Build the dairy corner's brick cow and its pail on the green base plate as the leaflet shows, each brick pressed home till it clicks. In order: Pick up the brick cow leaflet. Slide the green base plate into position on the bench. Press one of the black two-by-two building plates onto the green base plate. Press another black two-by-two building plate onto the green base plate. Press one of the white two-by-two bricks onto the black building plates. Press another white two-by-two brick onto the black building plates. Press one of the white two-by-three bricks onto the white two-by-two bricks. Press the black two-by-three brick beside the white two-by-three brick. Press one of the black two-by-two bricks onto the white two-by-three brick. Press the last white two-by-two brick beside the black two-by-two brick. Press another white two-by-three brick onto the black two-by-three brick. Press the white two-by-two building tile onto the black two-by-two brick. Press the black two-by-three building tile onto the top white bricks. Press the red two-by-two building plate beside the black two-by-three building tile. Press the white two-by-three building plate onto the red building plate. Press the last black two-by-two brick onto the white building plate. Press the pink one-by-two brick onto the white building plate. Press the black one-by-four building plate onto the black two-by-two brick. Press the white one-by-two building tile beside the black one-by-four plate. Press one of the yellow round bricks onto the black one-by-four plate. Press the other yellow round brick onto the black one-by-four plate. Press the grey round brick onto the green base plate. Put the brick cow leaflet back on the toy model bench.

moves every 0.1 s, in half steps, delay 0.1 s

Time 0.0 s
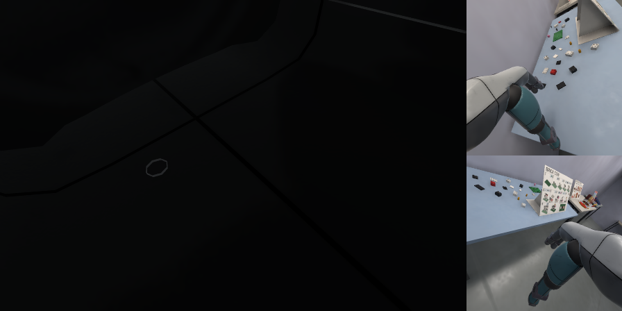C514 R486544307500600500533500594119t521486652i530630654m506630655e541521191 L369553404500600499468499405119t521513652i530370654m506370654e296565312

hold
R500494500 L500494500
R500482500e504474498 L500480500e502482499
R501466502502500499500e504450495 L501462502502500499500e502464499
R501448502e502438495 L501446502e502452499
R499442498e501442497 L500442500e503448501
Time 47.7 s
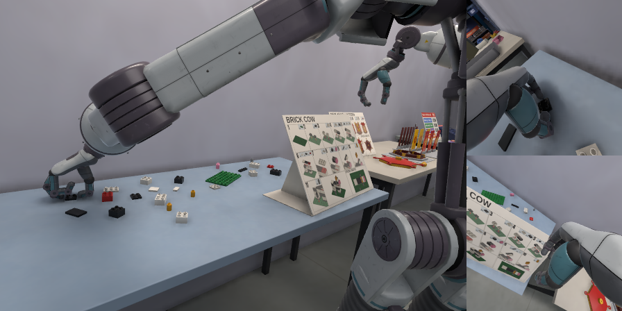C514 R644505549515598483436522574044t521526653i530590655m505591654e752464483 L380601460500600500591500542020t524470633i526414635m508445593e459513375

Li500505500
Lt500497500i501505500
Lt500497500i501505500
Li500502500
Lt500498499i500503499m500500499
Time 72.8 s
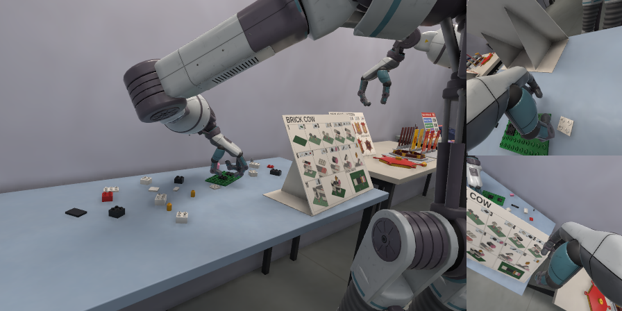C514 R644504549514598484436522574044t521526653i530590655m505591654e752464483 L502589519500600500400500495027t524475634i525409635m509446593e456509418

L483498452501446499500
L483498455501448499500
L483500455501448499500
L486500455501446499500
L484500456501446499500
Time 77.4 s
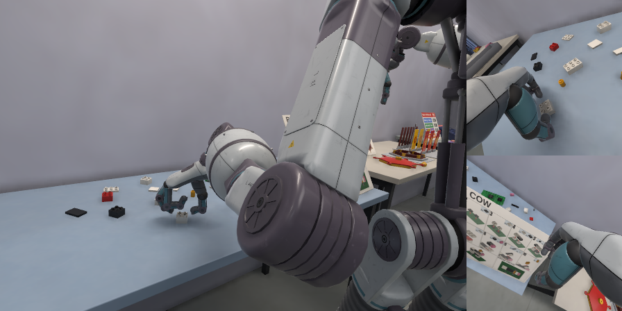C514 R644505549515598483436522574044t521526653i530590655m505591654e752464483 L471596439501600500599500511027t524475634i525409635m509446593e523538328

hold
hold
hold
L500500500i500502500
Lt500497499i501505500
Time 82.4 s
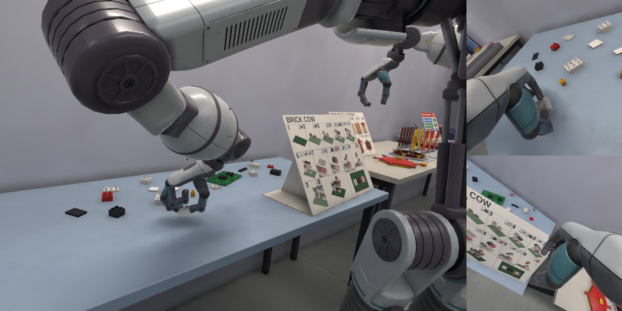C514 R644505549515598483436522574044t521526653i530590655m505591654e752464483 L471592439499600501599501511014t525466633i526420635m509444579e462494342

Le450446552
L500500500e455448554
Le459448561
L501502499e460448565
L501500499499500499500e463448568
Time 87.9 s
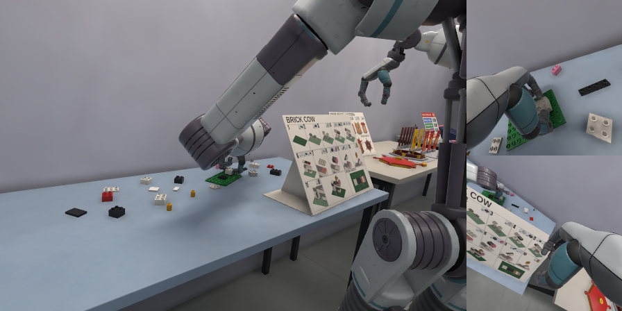C514 R645505548514598483436522574044t521526653i530590655m505591654e752464483 L504595554499600502590502457014t525466632i526420635m509444579e486537432

hold
hold
L500510500t501489496i502513495
L500502500t500496499i500505499
L500500500t500501500i500500501
Li500499500
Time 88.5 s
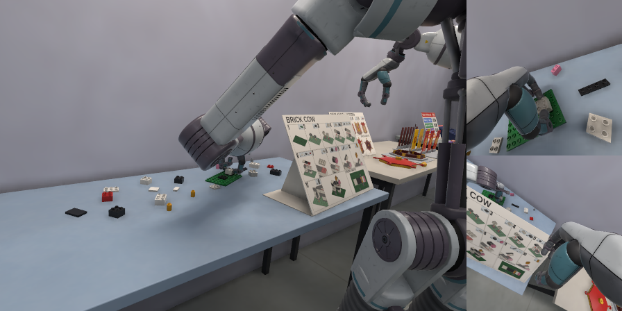C514 R644505549515598483436522574044t521526653i530590655m505591654e752464483 L504595554499600502590502457014t525466633i526419635m509444579e486538432

Lt500502500
Li500499500
Lt500504500i500497499
L499498499t500508500i499492499m500501504
L500476500t499510504i498489501m500500507
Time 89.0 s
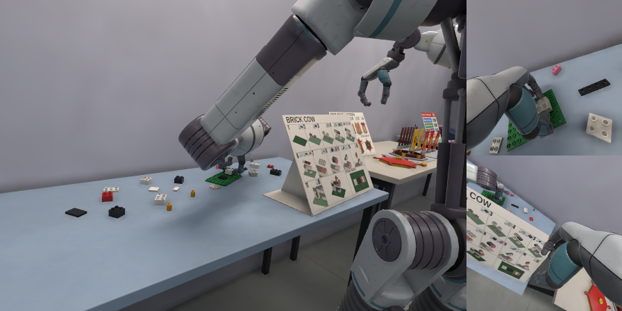C514 R644504549515598484436522574044t521526653i530590655m505591654e752464483 L504595554499600502590502457019t525470633i526416635m509444579e486538432

L501454501500504500500t497509507i498490505m500500507
L511444503500516500500t499504505m500500508e475478503
L521452504499526499500m500501506e470474501
L531462509499532499500t499500500m500501505e475478503
L540474514499536499500t499500500e482482504
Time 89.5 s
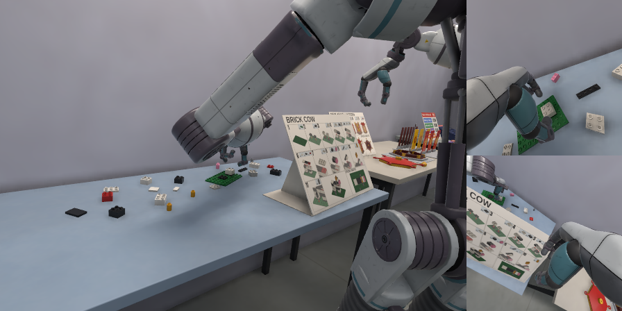C514 R644504549515598484436522574044t521526653i530590655m505591654e752464483 L507583555499600502584502446034t523479639i524404639m509446591e482534432

L549488516499542499500t501500500m500500502e484484504
L552492518499546499500t501500500
L558502518500546497500
L555508518500546497500
L549518516500542497500
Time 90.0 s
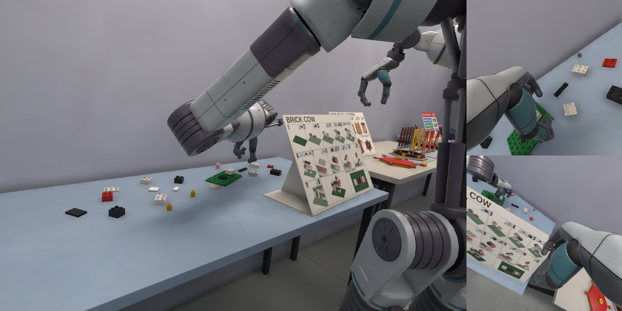C514 R644505549515598483436522574044t521526653i530590655m505591654e752464483 L520581559499600501556501417034t523479639i524404639m509446593e478530434

L541526516501536499500
L530536510501528499500
L514540506500520497500
L504528501500512497500e494496497
hold
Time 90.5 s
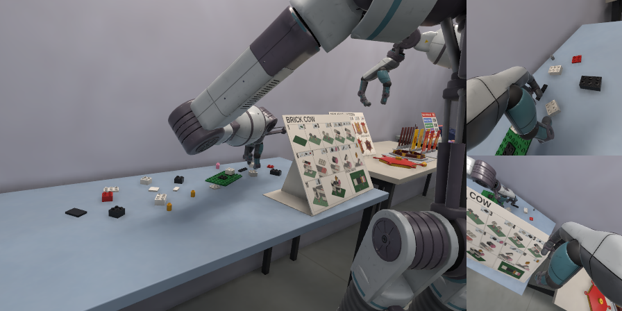C514 R644505549515598483436522574044t521526653i530590655m505591654e752464483 L528588562500600500532500405034t523479639i524404639m509446593e478529435

L500500500
hold
hold
hold
L503518508500498500500t501497495i501504496
L506536514500496500500t501495495i501505496
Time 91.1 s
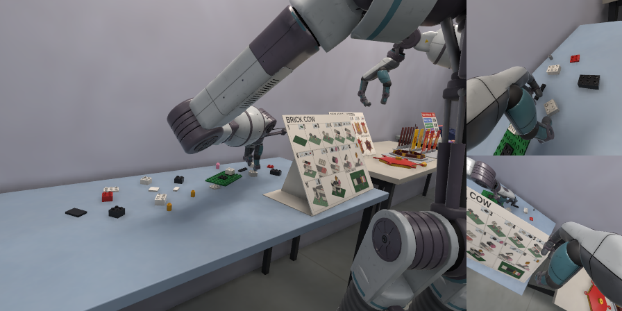C514 R644505549515598483436522574044t521526653i530590655m505591654e752464483 L528589562500600500531500405034t523479639i524404639m509446593e477529435

L506544511i501505497
L503540506t500497499i500504499
L499524501t500498499i500504499
Li501505500
L500500500t500498500i501505500
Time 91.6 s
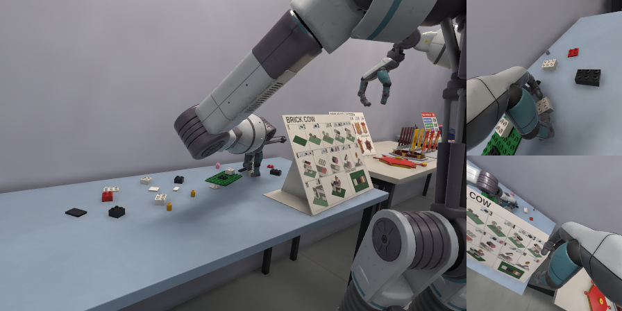C514 R644505549515598483436522574044t521526653i530590655m505591654e752464483 L529598565500600500533500406024t524473633i525412635m509446593e482532436

Lt500496500i501505500
Lt500496500i500505500
Lt500496500i500505500
Lt500497500i500505500
Lt500499499i500502499
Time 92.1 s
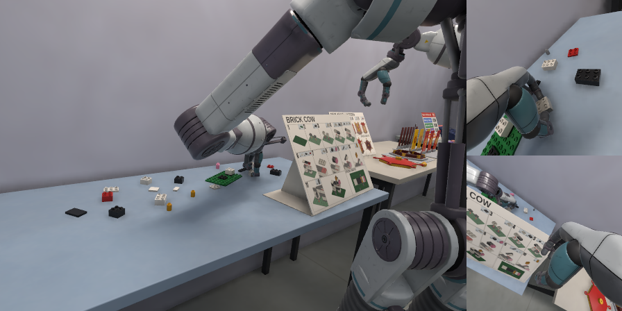C514 R644505549515598483436522574044t521526653i530590655m505591654e752464483 L529598564500600500533500406016t524469633i526419635m509446593e482532436

Lt500493497i501507496m500500497
Lt501487495i502512494m500501496
L500496500t502486495i503514494
L500480500t501485495i503516493m500500496
L494464503500498500500m500500496
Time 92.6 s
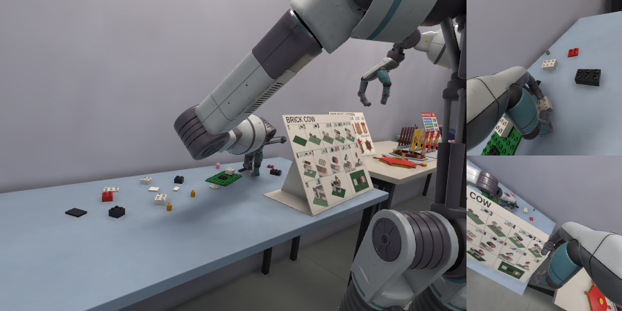C514 R644505549515598483436522574044t521526653i530590655m505591654e752464483 L529598564500600500533500406013t524467633i526420635m509446589e482532436

L475462514500490500500m500500496
L450468527499482501500i503517492m500500496e494486520
L433476532499474501500e497486523
L426480531500470500500m500500496
L432486511500470500500
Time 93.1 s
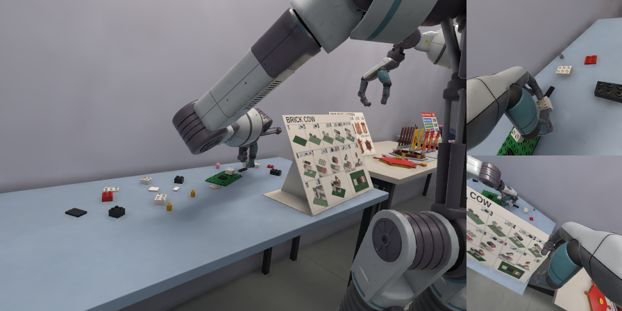C514 R644505549515598483436522574044t521526653i530590655m505591654e752464483 L520589569500600500544500410013t524466633i527420636m509446583e480529439

L442490490500472500500m500499497
L452492466500470500500
L458494446499466501500
L462496425500460503500m500499499
L466500409499456501500e483508443
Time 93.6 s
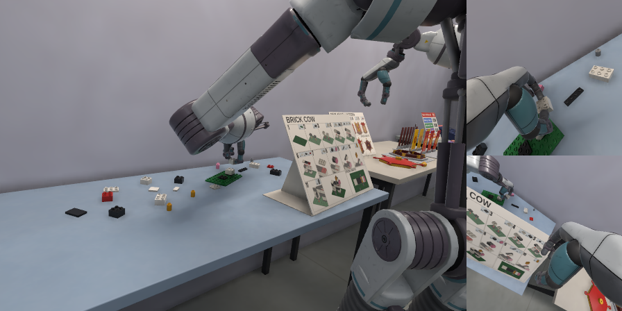C514 R644505549514598483436522574044t521526653i530590655m505591654e752464483 L505586565501600500568499426013t524466633i527420636m509445580e479530435

L468506400499458501500e482506439
L470512402499462501500e487506439
L480524429497472500500e497510455
L490530462497484500500e503510477
L497526486
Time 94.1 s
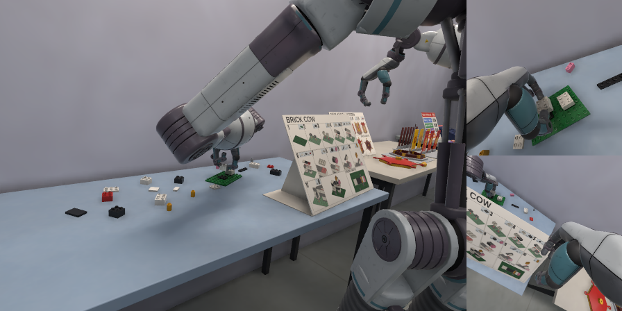C514 R644504549514598484436522574044t521526653i530590655m505591654e752464483 L497588541501600502589500454013t524466633i527420636m509444579e475532420

hold
hold
hold
hold
hold
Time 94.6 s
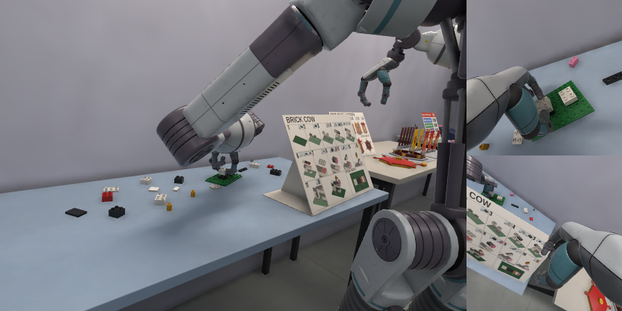C514 R644505549515598483436522574044t521526653i530590655m505591654e752464483 L496592540501600501590499457013t524466633i527420636m509444579e475533419

L500504497500498503500
L499506496501496504500
L500508494501496504500
L500506494501496504500
L500510497t502486494
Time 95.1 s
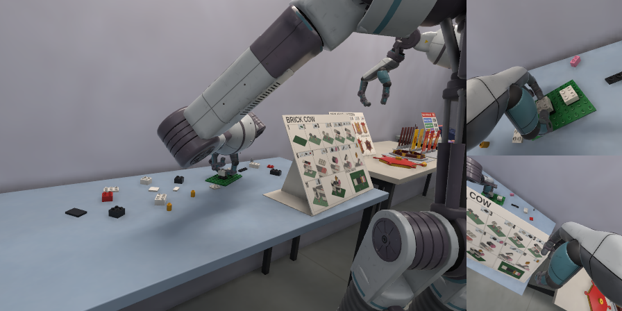C514 R644505549515598483436522574044t521526653i530590655m505591654e752464483 L496593539498600501591502459013t524466633i527420636m509444579e476534418

L500512500
L500512500
L501514499
L501518499
L501522499
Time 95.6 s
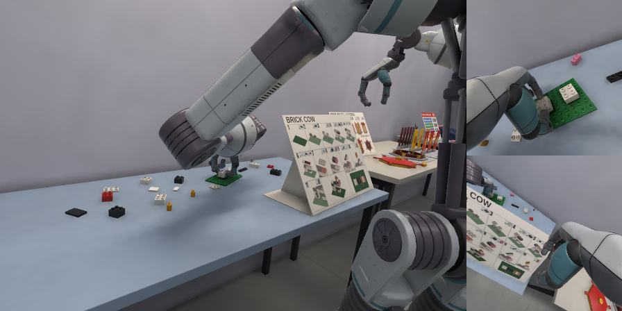C514 R644505549514598484436522574044t521526653i530590655m505591654e752464483 L496594538497600502591503460013t525466633i527420635m509444579e477534418

L501526499499500499500
L501530499
hold
hold
hold
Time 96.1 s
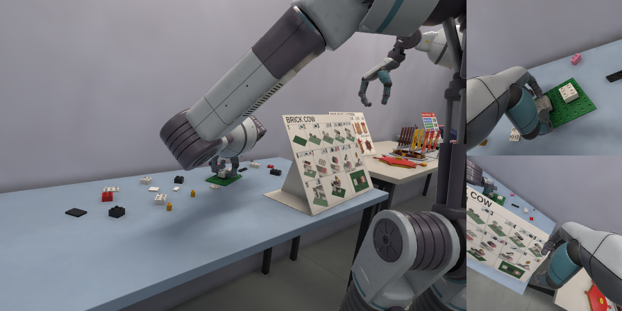C514 R645505548514598483436522574044t521526653i530590655m505591654e752464483 L496595538498600502591503460014t524466632i527419635m509444579e477534418

hold
L500514500t501490497i502513495
L500504500t500496499i500505499
L499502501t500501500i499500500
Li500499500
L500502500t500502500
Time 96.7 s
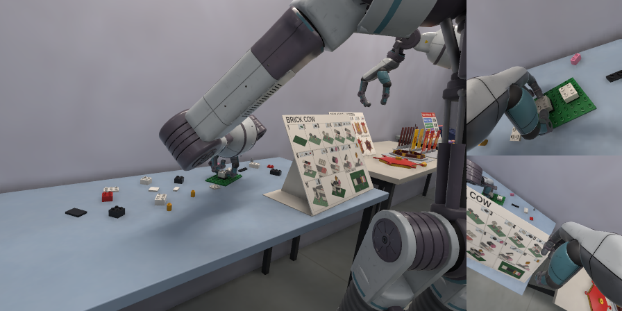C514 R644505549515598483436522574044t521526653i530590655m505591654e752465484 L496595538498600502591503460014t524466632i526419635m509444579e477535418

Li500499500
Lt500503500i500498500
hold
L500496500
L499492499i499498500m500501506
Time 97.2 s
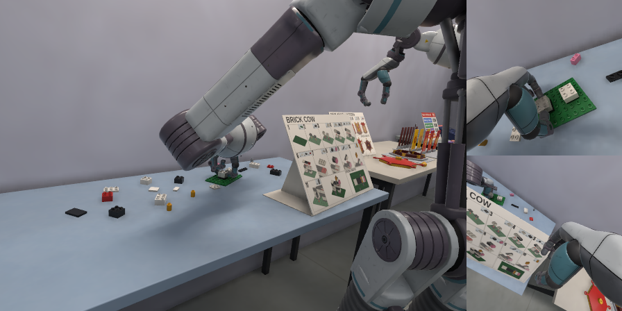C514 R644504549515598484436522574044t521526653i530590655m505591654e752464483 L496595539498600502591503460019t524470632i527416635m509444579e477535418

L499492499t500500501m500502509
Lm500502509
Lm500500507
Lm500499505
hold
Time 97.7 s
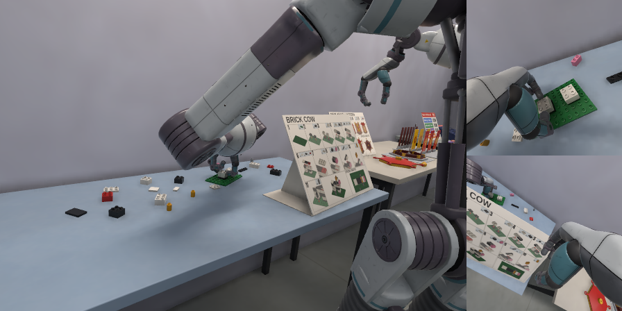C514 R644504549515598484436522574044t521526653i530590655m505591654e752464483 L496593538498600502591503460019t524470633i526414635m509446591e477534418

Lm500500502
Lt500497500i500503500
Lt500495500i500505500
hold
Li501505500
Lt500497499i501505498m500500499
